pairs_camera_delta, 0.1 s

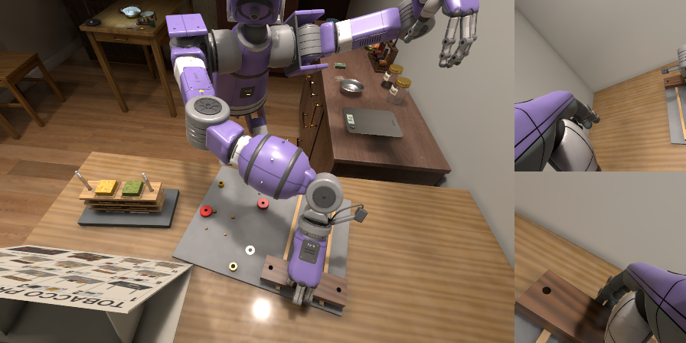R 105 244 554, -4 65 76, -31 72 -62, 54, tips 15 10 125, 24 79 126, 7 81 126, -10 40 66. L 372 -270 539, -4 64 76, -29 -74 61, 96, tips 15 12 123, 21 -106 124, 4 -106 125, -13 -107 122. Base. Camera 1438, 4 -64 -76

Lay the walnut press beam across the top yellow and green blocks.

R: position x=-1 y=-1 z=+0 rotation rx=+0.0 ry=-0.2 rz=-0.2 grip=-18 thumb thumb_x=+1 thumb_y=+24 thumb_z=-3 index index_x=-2 index_y=-9 index_z=-1 middle middle_x=-1 middle_y=-12 middle_z=-3 ring ring_x=+0 ring_y=+0 ring_z=-3 | base forward=+0 left=+0 turn_left=+0.0
